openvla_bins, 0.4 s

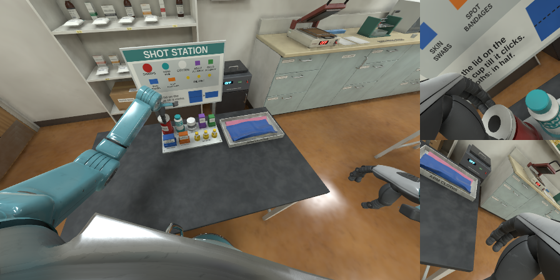R 435 146 404, 0 63 78, 23 -76 61, 62, tips 15 8 124, 21 86 125, 4 85 125. L -240 -120 722, 0 59 81, 35 76 -55, 53, tips 15 -10 124, 21 -78 125, 4 -78 125. Base. Camera 609, 0 -63 -78

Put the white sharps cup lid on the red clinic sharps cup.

128 128 128 128 128 128 167 128 128 128 128 128 128 128 128 128 129 130 130 121 127 129 101 129 128 128 128 128 128 128 128 128 128 128 128
